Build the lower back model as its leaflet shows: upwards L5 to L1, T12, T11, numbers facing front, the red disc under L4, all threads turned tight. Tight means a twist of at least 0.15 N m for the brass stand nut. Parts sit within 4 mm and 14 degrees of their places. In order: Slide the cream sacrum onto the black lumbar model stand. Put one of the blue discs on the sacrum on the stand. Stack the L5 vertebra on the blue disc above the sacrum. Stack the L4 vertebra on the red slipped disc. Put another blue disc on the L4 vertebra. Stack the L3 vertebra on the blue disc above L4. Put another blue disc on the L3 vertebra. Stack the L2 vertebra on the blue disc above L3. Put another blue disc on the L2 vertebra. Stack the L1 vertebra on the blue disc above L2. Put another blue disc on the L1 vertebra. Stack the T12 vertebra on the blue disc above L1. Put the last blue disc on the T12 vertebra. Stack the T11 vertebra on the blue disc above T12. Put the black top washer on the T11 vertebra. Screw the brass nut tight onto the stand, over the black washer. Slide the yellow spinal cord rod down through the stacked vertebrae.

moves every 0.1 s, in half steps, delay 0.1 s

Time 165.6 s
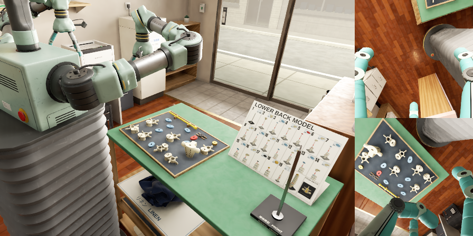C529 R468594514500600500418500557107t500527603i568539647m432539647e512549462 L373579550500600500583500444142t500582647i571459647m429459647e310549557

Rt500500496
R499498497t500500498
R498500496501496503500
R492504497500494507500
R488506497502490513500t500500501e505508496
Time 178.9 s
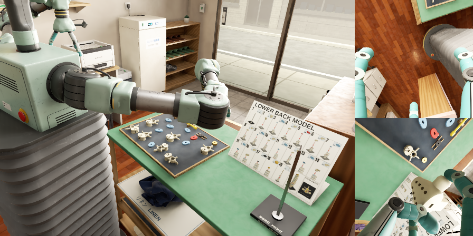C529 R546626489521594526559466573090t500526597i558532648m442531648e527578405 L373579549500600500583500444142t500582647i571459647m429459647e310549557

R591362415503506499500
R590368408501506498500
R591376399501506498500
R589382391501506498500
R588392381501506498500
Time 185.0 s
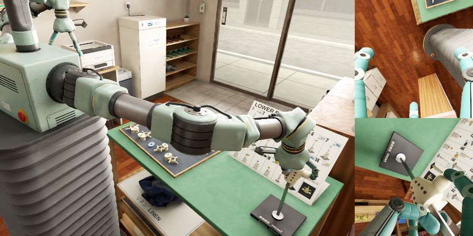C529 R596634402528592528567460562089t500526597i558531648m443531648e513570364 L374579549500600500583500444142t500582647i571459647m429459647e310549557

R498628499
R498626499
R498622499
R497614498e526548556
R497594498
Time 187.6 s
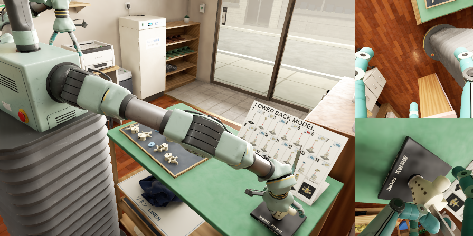C529 R596675402529592528567460562106t500527597i568539647m433539647e519583379 L374579549500600500583500444142t500582647i571459647m429459647e310549557

R490492494
R481484486
R463472468t500500501
R449462454
R432450443t500501502
R422442447
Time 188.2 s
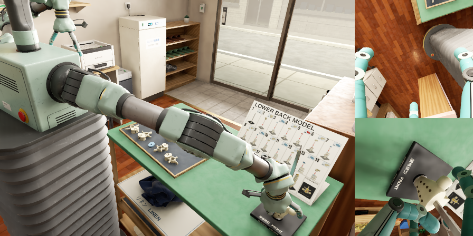C529 R591672397529592528567460562106t500527598i568539647m433539647e517579373 L374579549500600500583500444142t500582647i571459647m429459647e310549557

R424440486500504500500t500501502
R435444537501508498500t500500501
R449452598502512497500t500499498
R460458640503514495500t500499497
R465462667505516496500
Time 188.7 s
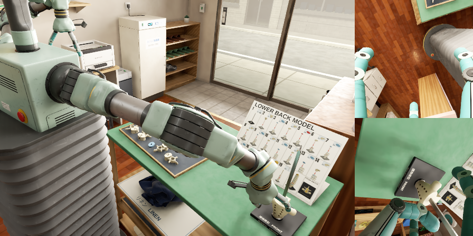C529 R578662400531591527569459559106t500527599i568539647m433539647e509568359 L373579549500600500583500444142t500582647i571459647m429459647e310549557

R467464675505518496500
R459464675504520493500
R452466672504520493500
R440466672505522492500
R432470670505522492500t500500501
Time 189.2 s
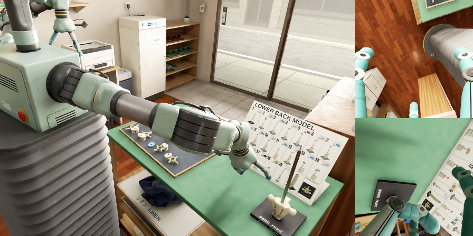C529 R571657433536590525574456551106t500527597i568539647m433539647e513571366 L374579549500600500583500444142t500582647i571459647m429459647e310549557

R425472670505524492500
R422478668505524492500t500501502e544560615
R415482666505526492500e542562632
R410488663505526492500t500501502e538560651
R405494660504526490500t500500501e530562664
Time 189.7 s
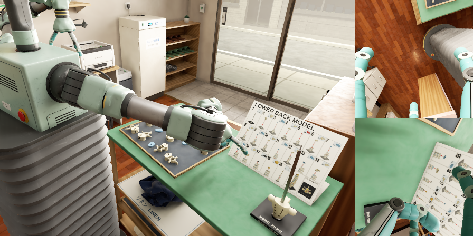C529 R557653465544587521579451537107t500528599i568539647m433539647e521581383 L373579549500600500583500444142t500582647i571459647m429459647e310548557

R402502658503526492500t500499498e518560679
R398508656503526492500
R397516655504526490500
R392522652502526489500t500500499
R388528647502524489500
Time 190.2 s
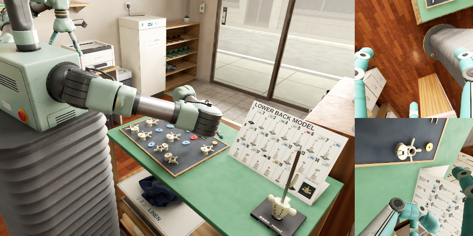C529 R539654496551585515581447523106t500527598i568539647m433539647e525592415 L373579549500600500583500444142t500582647i571459647m429459647e310548557

R384532642501524491500
R379536637503522492500e422542687
R374538631503522492500t500500501
R369538623503520492500
R361540614501520494500t500500502
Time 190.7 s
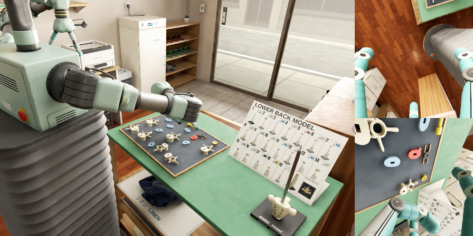C529 R518662523558581506581442510106t500527598i568539647m433539647e514602452 L373579550500600500583500444142t500582647i571459647m429459647e310549557

R353540604501520494500
R347542595501518494500t500501502
R346542588501518494500t500501501
R360546578501514494500t500500498
R380550564500512496500
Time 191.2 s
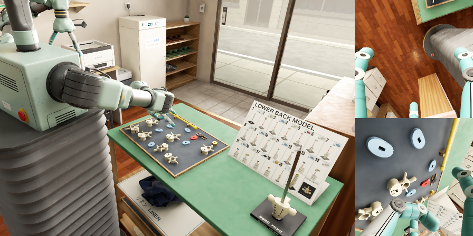C529 R490670543561579499579439499107t500528600i568539647m433539647e488609479 L373579550500600500583500444142t500582647i571459647m429459647e310549557

R417546543t500499498
R450540523501504498500t500499499
R479526508
hold
hold
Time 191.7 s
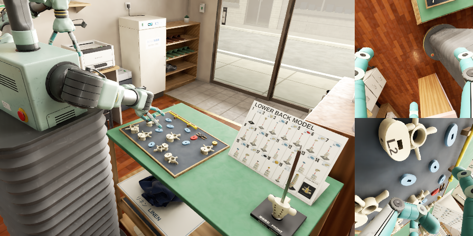C529 R476678550563577496577437496106t500527597i568539647m433539647e466613490 L373579550500600500583500444142t500582647i571459647m429459647e310548557

Rt500500501
hold
Rt500501502
hold
Rt500501502
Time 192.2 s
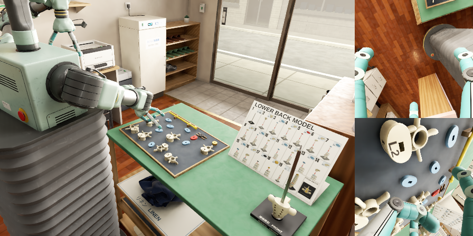C529 R476679551563578496577437496106t500527599i568539647m433539647e466613490 L373579550500600500583500444142t500582647i571459647m429459647e310548557

R501496494t500500501
R503498492t500499498
R504498490t500499497
R503498492
hold
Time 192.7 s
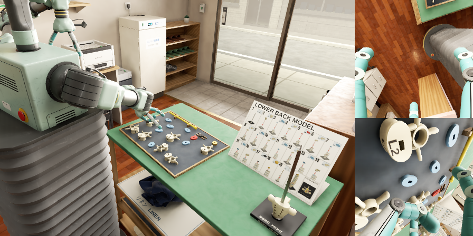C529 R477679550563578496577437496106t500527598i568539647m433539647e466613490 L373579550500600500583500444142t500582647i571459647m429459647e310548557

hold
Ri497498500m503498500
Ri487492503m514492503
Rt500500501i484490504m516491504
Ri484491503m516491503
Rt500501502i483491502m516491502
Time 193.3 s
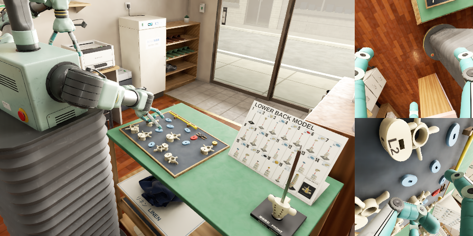C529 R477679550563578496577437496087t500527598i555532650m445532650e466613490 L373579550500600500583500444142t500582647i571459647m429459647e310548557

Ri483491501m516490501
Rt500501502i484491500m516491500
Rt500501502i487492499m512493499
Rt500500502i491495498m508495498
Rt500500502i494496497m505497497
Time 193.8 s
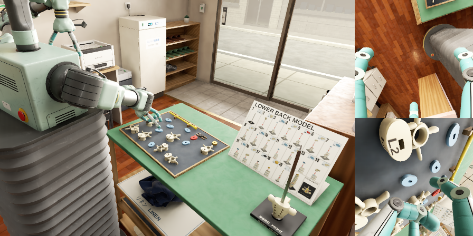C529 R477679550563578496577437496054t500528601i533519650m467519651e466613490 L373579550500600500583500444142t500582647i571459647m429459647e310548557

Ri496497497m504498497
Ri496498497m504498497
hold
Rm502499499
R500498496
R502506497
R502518497
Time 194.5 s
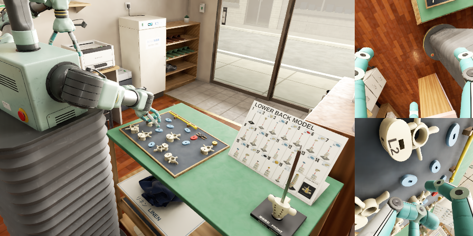C529 R477679550563578496577437496043t500528602i526515646m473515647e466613490 L373579550500600500583500444142t500582647i571459647m429459647e310548557

R502534497500498500500
R502546497
R502546497
R500538496
R500522496
